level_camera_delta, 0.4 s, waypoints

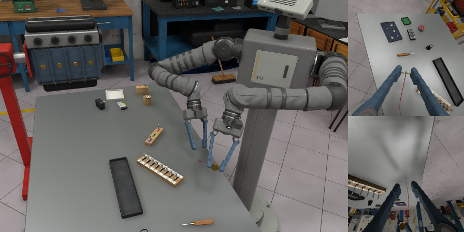R 144 815 1016, 16 80 -58, 94 7 34, 32. L 176 713 781, -28 80 -54, -96 -19 21, 27. Camera 878, 2 55 84, 100 -4 0

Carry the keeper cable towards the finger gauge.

R500507499500500500500 L505486511500497499494
